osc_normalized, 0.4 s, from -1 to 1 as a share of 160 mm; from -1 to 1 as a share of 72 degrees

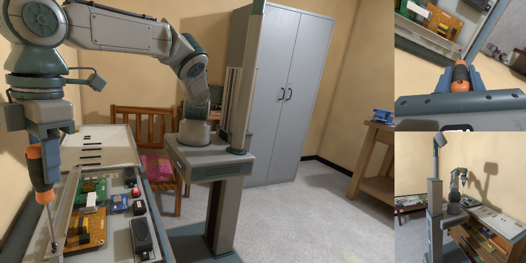R 525 481 229, 2 2 -100, -52 85 0, 31. Base. Camera 434 863 417, -39 -87 -30, -92 38 9

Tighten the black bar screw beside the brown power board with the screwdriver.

[0.024, -0.014, 0.004, 0.003, 0.009, 0.660, 0.60, 0.000, 0.000, 0.000]
